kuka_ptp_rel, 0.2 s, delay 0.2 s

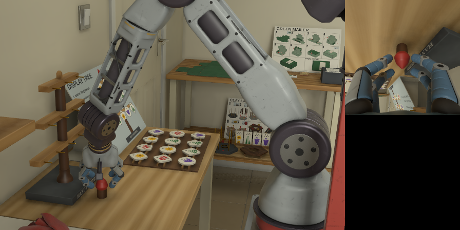R joints 0 35 121 -68 30 40, 809 -117 50, 20 -46 -86, 92 38 1, 39, tips 19 -28 146, 18 27 146, -18 26 146, -18 -27 146. Torso joints 385. Base. Camera 315 976 614, 25 -92 -30, -96 -27 2

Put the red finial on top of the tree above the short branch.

PTP_REL {A1 0.01, A2 0.09, A3 0.05, A4 -0.23, A5 -0.04, A6 0.26}
GRIP(27.2)
SET_thumb({thumb_x 0.0, thumb_y 1.9, thumb_z -0.1})
SET_index({index_x 0.0, index_y -1.7, index_z -0.1})
SET_middle({middle_x 0.0, middle_y -0.9, middle_z -0.1})
SET_ring({ring_x 0.0, ring_y 1.5, ring_z 0.2})
